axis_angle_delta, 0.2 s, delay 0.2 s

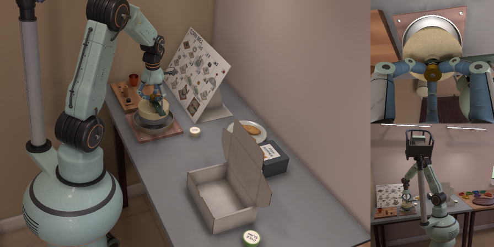R 396 159 141, 0 0 -100, -82 -57 0, 23, tips 0 -19 131, 18 10 133, -17 9 132. Base. Camera -474 -962 1082, 55 58 -60, 74 -67 3

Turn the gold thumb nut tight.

position: 0.0 0.0 0.1; rotation: 0.00 0.00 1.00 25.3; gripper: 3.5; thumb: 0.0 -0.7 0.0; index: 0.6 0.3 0.0; middle: -0.6 0.3 0.0
